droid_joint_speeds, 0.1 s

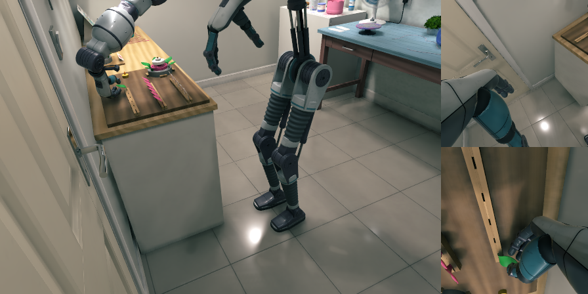R joints 89 27 -113 59 71 -89 -6, 715 -383 871, -52 -79 -33, 45 7 -89, 16, tips 21 40 153, 34 76 155, 9 76 155. L joints 94 89 -79 139 78 -80 51, 419 350 1148, -30 0 -96, -96 0 30, 119, tips 22 14 152, 30 -130 154, 6 -130 154. Torso joints 554. Base. Camera 780 1089 1398, -30 -77 -56, -91 41 -7

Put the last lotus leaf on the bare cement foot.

[-0.05, -0.06, -0.04, -0.11, -0.02, -0.10, 0.01, 0.86, 0.000, 0.000, 0.000, 0.000, 0.000, 0.000, 0.000, 0.000, 0.000, 0.00, 0.00, 0.00, 0.01, 0.00, 0.00, 0.01, 0.00, 0.000, 0.000, 0.000, 0.000, 0.000, 0.000, 0.000, 0.000, 0.000, 0.000, 0.000, 0.000, 0.00]
